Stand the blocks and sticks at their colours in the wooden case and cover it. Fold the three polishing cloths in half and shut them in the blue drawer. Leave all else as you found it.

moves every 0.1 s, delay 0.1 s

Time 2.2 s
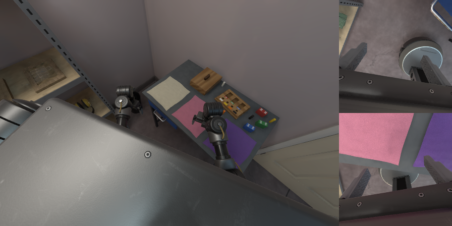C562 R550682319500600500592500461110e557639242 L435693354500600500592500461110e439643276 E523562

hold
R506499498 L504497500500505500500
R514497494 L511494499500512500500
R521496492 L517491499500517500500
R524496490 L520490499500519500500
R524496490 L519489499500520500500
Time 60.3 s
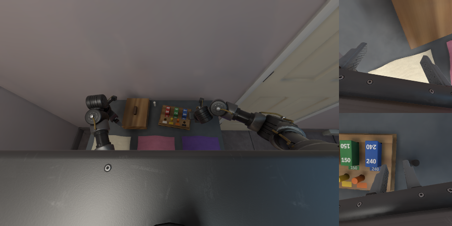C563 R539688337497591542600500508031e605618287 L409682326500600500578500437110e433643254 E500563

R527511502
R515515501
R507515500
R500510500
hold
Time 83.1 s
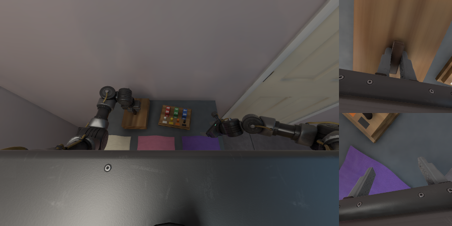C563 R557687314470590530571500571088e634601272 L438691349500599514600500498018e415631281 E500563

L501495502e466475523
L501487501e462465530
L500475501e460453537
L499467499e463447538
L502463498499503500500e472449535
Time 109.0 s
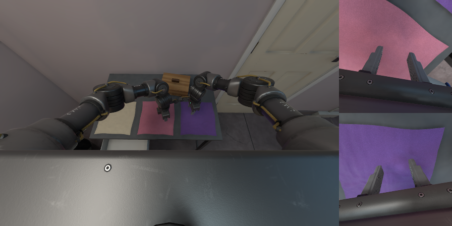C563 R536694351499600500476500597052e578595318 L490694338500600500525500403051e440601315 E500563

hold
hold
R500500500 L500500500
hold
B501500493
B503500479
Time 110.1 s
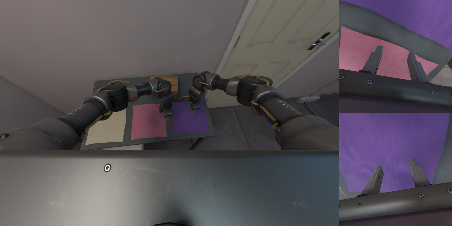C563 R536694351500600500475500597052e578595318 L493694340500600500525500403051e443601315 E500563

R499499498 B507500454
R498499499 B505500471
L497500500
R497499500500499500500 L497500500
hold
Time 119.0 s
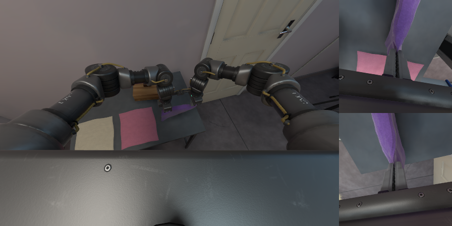C563 R536675351500600500474500597002e583584322 L492675340500600500526500403003e438586324 E500563

hold
L500498499499500500500
R500500500
hold
hold
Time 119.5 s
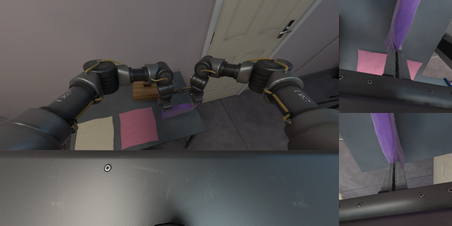C563 R536673351500600500474500597002e584581323 L493673340500600500526500403003e438584325 E500563

hold
hold
hold
hold
hold
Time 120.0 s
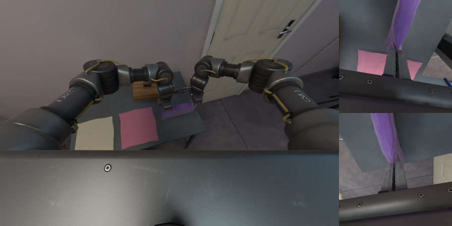C563 R535673351500600500474500597002e583581323 L493673340500600500525500403003e438584325 E500563

hold
hold
L500500500
hold
hold
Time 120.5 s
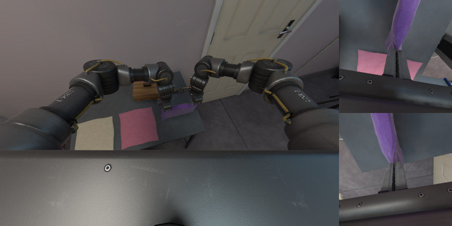C563 R535673351500600500474500597002e584581323 L493673340500600500525500403003e438584325 E500563

hold
hold
hold
hold
hold
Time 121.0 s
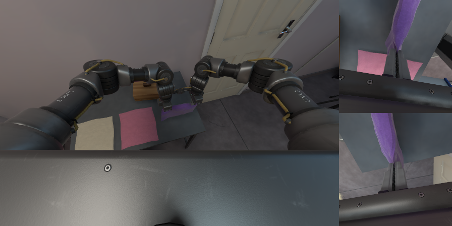C563 R536673351500600500474500597002e584581323 L493673340500600500525500403003e438584325 E500563

hold
B496500500
B483500500
R500499498 B468500500
B459500502
B458500503
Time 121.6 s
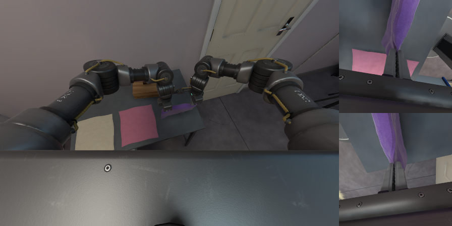C564 R535674349500600499474501597002e583581322 L493674338500600499526499403003e438584323 E500563

B468500503
B484500502
B497500505
B502500511
B501500520
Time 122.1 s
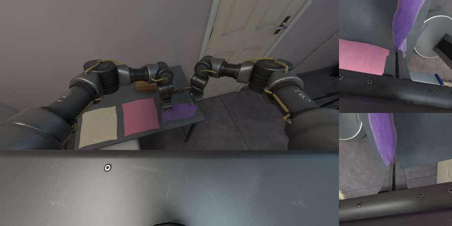C563 R535673351500600500474500597002e584581324 L493673340500600500525500403003e439584326 E500563

L499498497 B500500529
R497494492 B500500538
L497497492 B499500547
B499500555
B500500562
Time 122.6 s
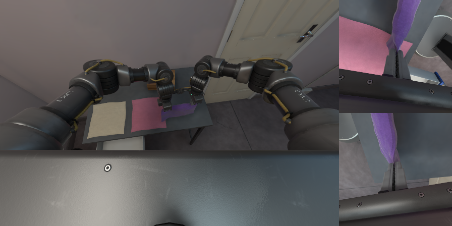C563 R535672352500600500474500597002e586581324 L492672341500600500525500403003e440584328 E500563

R500503505 B501500568
B500500573
L498498498 B500500577
R498497496 B500500581
B499500582
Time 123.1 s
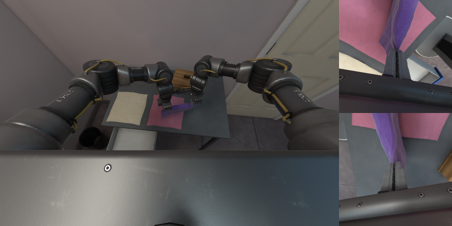C563 R535673351500600500474500597002e586581321 L492673340500600500525500403003e441584326 E500563

B499500582
B500500583
B500500583
B500500579
B500500576
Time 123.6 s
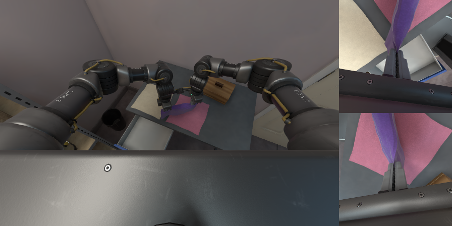C563 R535673351500600499474500597002e586581320 L492673339500600499525500403003e441584326 E500563

B500500570
B499500564
L502500500 B500500558
B500500550
R501500499 B500500542
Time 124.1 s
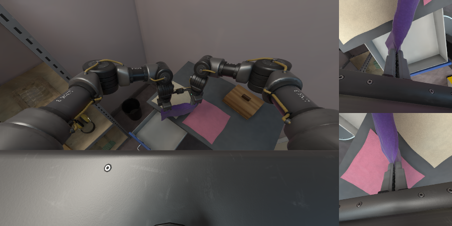C563 R535673351500600500474500597002e585581322 L492673340500600500525500403003e440584326 E500563

B500500534
L501500499 B500500525
R502500500 B500500516
hold
L502499500
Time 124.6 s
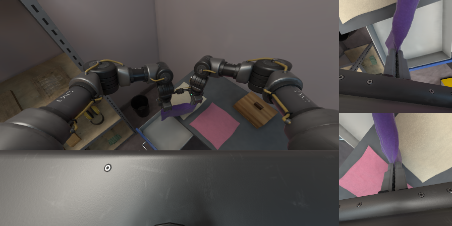C563 R535673351500600500474500597002e584581323 L493673340500600500525500403003e439584325 E500563

hold
hold
L499500500
hold
hold
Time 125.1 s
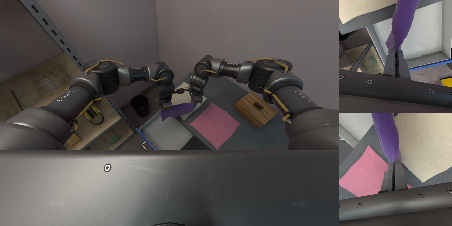C563 R535673351500600500474500597002e583581323 L493673340500600500525500403003e438584325 E500563

hold
hold
hold
hold
hold
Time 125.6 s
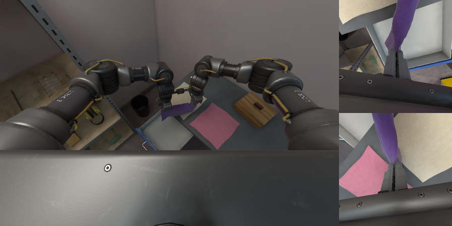C563 R535673351500600500474500597002e583581323 L492673340500600500525500403003e438584325 E500563

hold
hold
R500500496500503500500 L499500501500503500500
R499500492500506500500e503498500 L497500502500506500500e499493503
R498500488500509500500e504496501 L496500503500509500500e498488504
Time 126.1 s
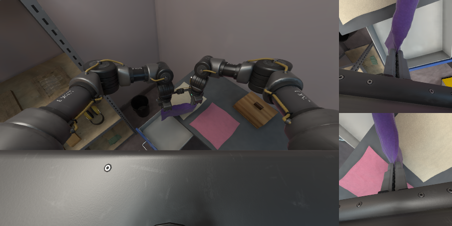C563 R535673350500600500477500597002e584581323 L492673340500600500523500403003e438584325 E500563

R497499485500512500500e504497500 L495499503500512500500e498489504
R497499483500514500500e504498499 L494500503500515500500e497493503
R496500481500516500500e503497500 L494500504500516500500
R495501480500516500500e502499500 L495501505500516500500
R494500480500516500500e501499500 L496500505500516499500
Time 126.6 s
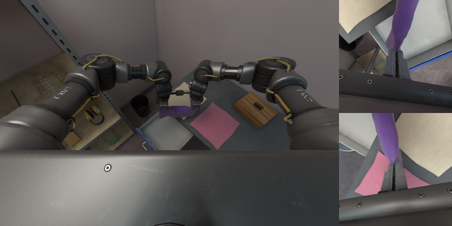C563 R534673342500600500499500600002e586580323 L490673342500600500500500400003e437579326 E500563

R494500479500516500500e499498501 L496500505500516500500
R494500480500516500500e498499501 L497500505501516500500
R493501480499516500500e496500501 L498500504501516500500
R492500480499516500500e494498502 L498500504500516500500
R491500480500516500500e492499502 L499500504500516500500
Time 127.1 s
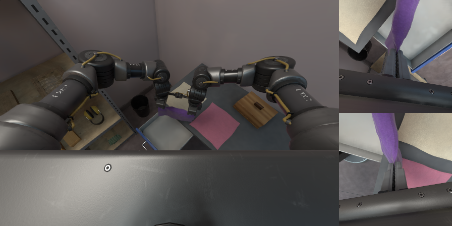C563 R531673332500600500527500596002e585579323 L488673344500600500473500404003e437577327 E500563

R490500481500516500500 L499500504500516500500
R490501482500516500500e492502501 L500500503500516500500
R489500482500516500500e489499503 L501500504500516500500e502500500
R489500481500517500500e488501502 L502501503500516500500
R488501482500517500500e488504501 L502501502500516500500
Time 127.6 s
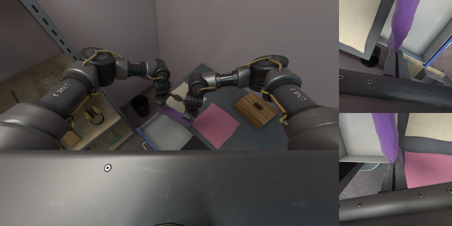C563 R525673323500600500552500585002e581579324 L488673346500600500447500415003e438575328 E500563

R488505482499516500500e486505500 L502505502500515500500
R489512484499514500500e486509499 L502511502500514500500
R492521489500510500500 L502521501500510500500
R496529494500505500500 L501529501500506500500
R499530499500502500500 L500531500
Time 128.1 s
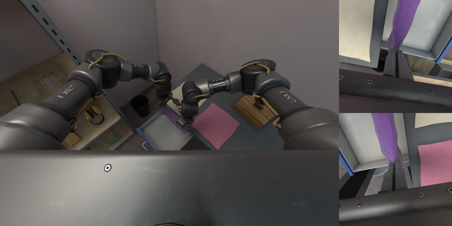C563 R521679316500600500570500571002e575583324 L489679347500600500429500429003e441577327 E500563

R500528500 L500528500
R500524500 L501523500
R500520499 L500519500
R500515500 L500515499
R500511500 L500511500
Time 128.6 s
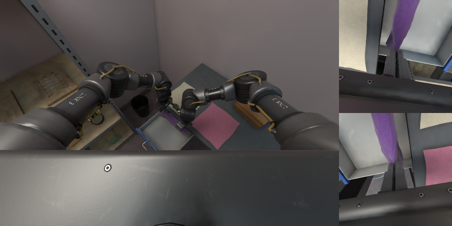C563 R520692316500600499571500570002e574592320 L489692347500600500429500430003e446586323 E500563

R500506500 L500506500
L500503500
L500500500
hold
hold
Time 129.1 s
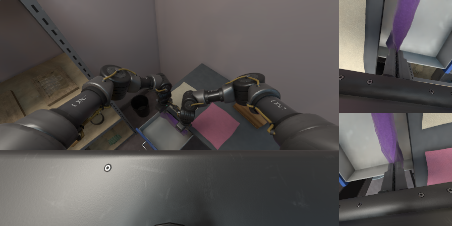C563 R520694316500600500571500570002e573594319 L489694347500600500429500430003e447588322 E500563

hold
hold
R501503501 L501503501
R502507503 L502507503
R504513504 L504513504
R505516505501500500500 L505516505
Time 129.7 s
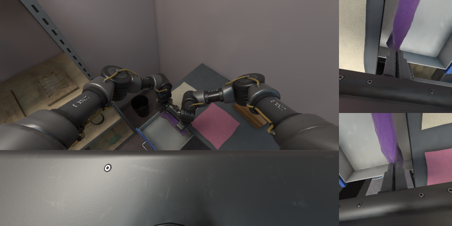C563 R521695316500600500571500570002e574595319 L490695348500600500429500430003e449589321 E500563

R503518503e497507496 L503519502501500500500
R499518499 L499518499
R492517492 L492517493
R487515487 L488514489
R486513486 L486514485
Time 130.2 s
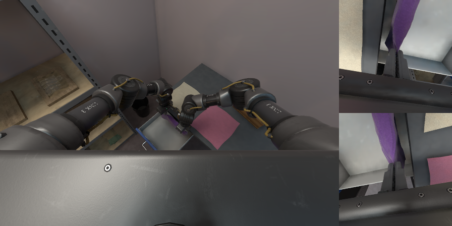C563 R521704316500600500571500570002e571599316 L489704348500600500429500430003e453595317 E500563

R486514486 L486514486
R487515487 L487515487
R487516487 L487516487
R488516488 L488517487
R488517488 L488517488
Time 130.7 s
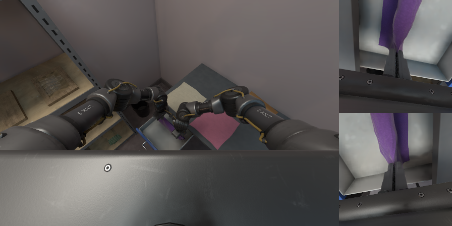C563 R514711310500600500571499570002e564606312 L483711341500600501429500430003e446599316 E500563

R488517488 L488517488
R488517488 L487517488
R488517488e485510491 L488517487
R488517488e484510490 L489517488
R488517487e485510489 L488517488
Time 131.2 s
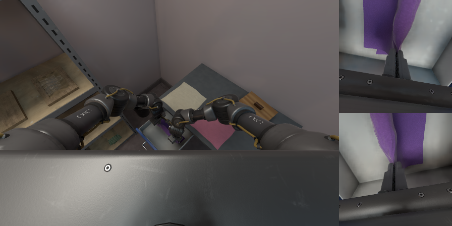C563 R508720304500600500571500570002e557612307 L477720335500600501429500430003e441605313 E500563

R488516487 L487516488
R489514488 L488514488
R489512489 L489512489
R490510490 L490510490
R491508491 L491509491
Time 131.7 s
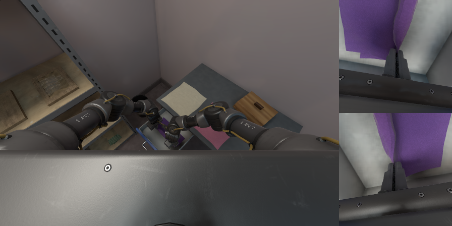C563 R502727298500600500571499570002e550617301 L471727329500600501429500430003e437610310 E500563

R493506493 L493507492
R494505494 L495505494
L497502497
R499501499
hold
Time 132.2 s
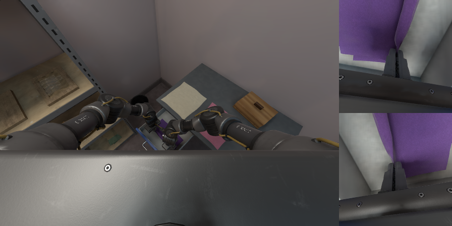C563 R499731295500600501571499570002e546619298 L468731326500600501429501430003e434612308 E500563

hold
R500500499500501500513 L500500500500500500512
hold
R500500500500500500500
hold
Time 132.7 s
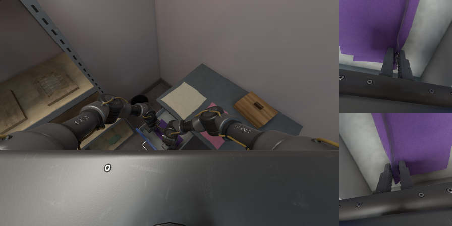C563 R499731294500600501572499570015e546620298 L468731326500600501429500430015e434612308 E500563

hold
hold
R499500499 L499500499500500500503
R498501497500500500503 L497501497
R496503495500500500505 L495503496
R494503493 L494503494
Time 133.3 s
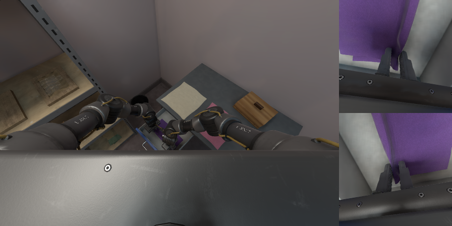C563 R498731294500600500571500570016e545620297 L467731326500600501429500430018e434612308 E500563

R492502492 L493502493500500500503
R491501491 L492501491
R490500491 L490500490
R490499489 L489499489
R490495490500500500504 L490495490500500500503
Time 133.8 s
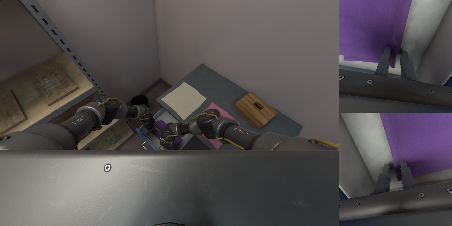C563 R495732290500600500571500570020e542621295 L464732322500600501429500430021e429612308 E500563

R492489492 L493490492
R496483497500500500507e501492509 L496484496500500500503
R500480500 L499480500
R502479502500500500503 L502478502499500500503
R503478503 L504477503
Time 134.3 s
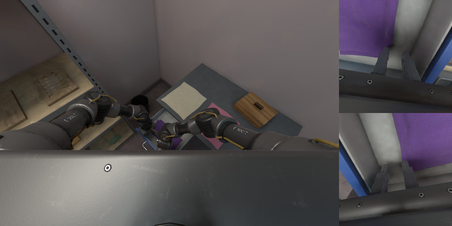C563 R492726287500600501571499570027e542619297 L461726319500600501429501430027e422609310 E500563

R505479505500500500504 L505479504500500500504
R507481507 L506481507
R508484508500500500503 L508484508500500500504
R509485509 L509484509
R509486508499500500504 L509486508499500500503
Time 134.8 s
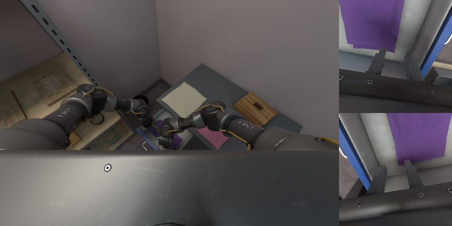C563 R494716290500600501571499570037e547616302 L463716322500600501429501430038e420603314 E500563

R508486507e507490511 L508486508
R507487507 L507487507500500500503
R506488506 L507487506
R507488507500500500505 L506488506
R506489506 L507489507
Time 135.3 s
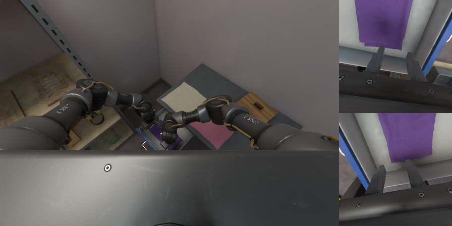C563 R498709294500600500571500570041e552611307 L467709325500600500429500430044e421599317 E500563

R506490506 L506490505500500500505
R505490505 L506490505
R505491504500500500504 L505491504
R505492504 L504492505
R504493504 L503493504500500500503
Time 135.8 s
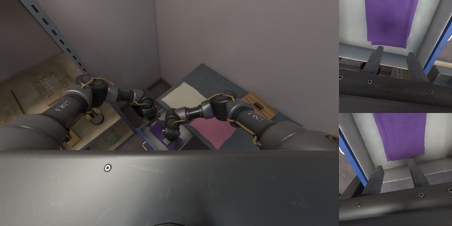C563 R501704296500600500571500570050e555608310 L470704328500600500429501430049e423595319 E500563

R503493504 L504493504
R503495503 L503495502
hold
hold
hold
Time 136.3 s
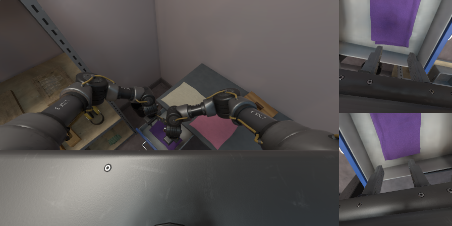C563 R503701298500600500571500570050e557607312 L471701329500600500429501430052e424594320 E500563

R503497507500497500500 L499497504500496500500
R506495516500493500500 L498494509500492500500
R510491528500488499500 L498491514500488500500
R512489535500484499500e507478515 L498490516500485501500
R513487541500482500500e508473517 L498487518500482500500
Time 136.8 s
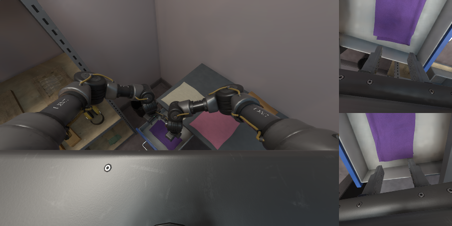C563 R505699305500600500563500578050e559603314 L471699333500600501438501422052e423593320 E500563

R514487544500481500500 L497487519500480500500
R513490546500480500500 L497490519500480500500
R512493546500480500500 L499494518499481500500
R511497543500482500500 L501497517500482500500
R509499540500483500500 L501499516500483500500
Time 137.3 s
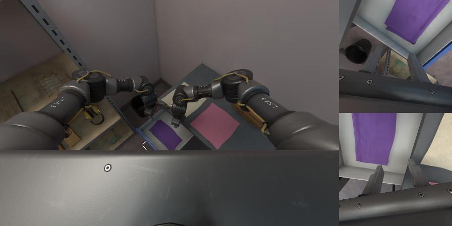C563 R512694328500600500534500594050e562592321 L470694343500600500466500406052e423591321 E500563

R507500535501485500500 L502500513500486500500
R505499529501488500500 L501500510500488500500
R504499523500491500500 L501499508500490500500
R503500517500493500500 L501499506500493500500
R502500509 L501500504500496500500
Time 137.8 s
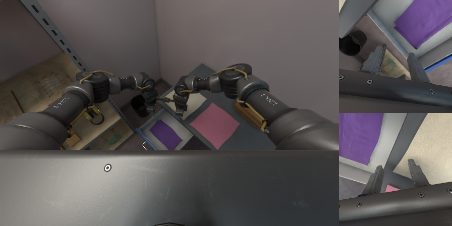C563 R515694343500600500513500599050e559587323 L470694348500600500488500401052e427592321 E500563

R501500503
hold
hold
B500500497
B501500489
B503500477
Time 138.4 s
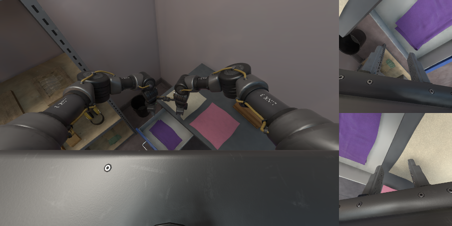C563 R515694344500600500510500599050e558587323 L471694349500600500491500400052e427592321 E500563

B504500464
L502500501 B505500452
R503500500e500496502 B506500442
L502499500 B507500435
B508499429
